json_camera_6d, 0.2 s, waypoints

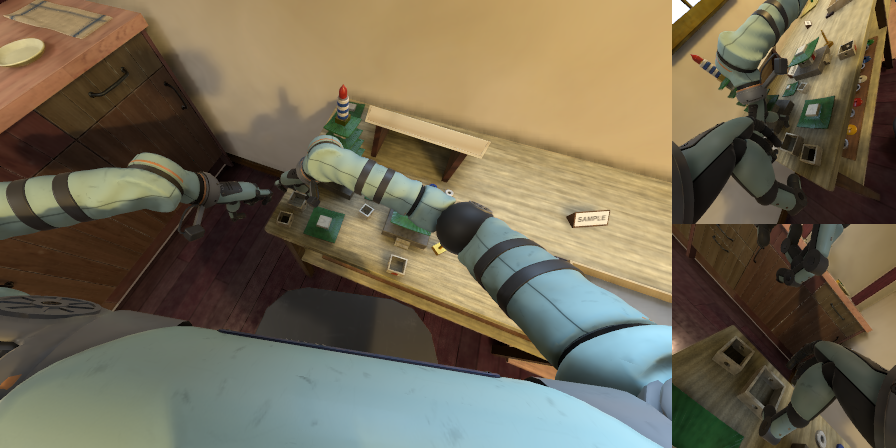R -112 -80 626, 2 41 91, -93 -33 17, 37, tips 13 5 95, 13 73 95, 5 37 62. L -189 -31 522, 2 42 91, -81 54 -23, 28, tips 13 -12 90, 13 -67 91, 5 -37 63. Base. Head 8 58. Camera 582, -2 -42 -91
{"right": {"position": [-0.112, -0.080, 0.626], "rotation": [-0.373, 0.847, -0.380, -0.928, -0.333, 0.168], "gripper": 0.037, "thumb": [0.013, 0.005, 0.095], "index": [0.013, 0.073, 0.095], "middle": [0.005, 0.037, 0.062]}, "left": {"position": [-0.189, -0.031, 0.522], "rotation": [0.589, 0.729, -0.348, -0.808, 0.540, -0.235], "gripper": 0.028, "thumb": [0.013, -0.012, 0.090], "index": [0.013, -0.067, 0.091], "middle": [0.005, -0.037, 0.063]}, "base": [0.000, 0.000, 0.000], "head": [0.142, 1.011]}

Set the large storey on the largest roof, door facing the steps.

{"right": {"position": [-0.112, -0.074, 0.640], "rotation": [-0.373, 0.847, -0.380, -0.928, -0.333, 0.168], "gripper": 0.038, "thumb": [0.013, 0.005, 0.095], "index": [0.013, 0.074, 0.096], "middle": [0.005, 0.037, 0.062]}, "left": {"position": [-0.189, -0.031, 0.522], "rotation": [0.589, 0.730, -0.347, -0.808, 0.540, -0.235], "gripper": 0.027, "thumb": [0.013, -0.012, 0.091], "index": [0.013, -0.067, 0.091], "middle": [0.005, -0.036, 0.062]}, "base": [0.000, 0.000, 0.000], "head": [0.142, 1.011]}
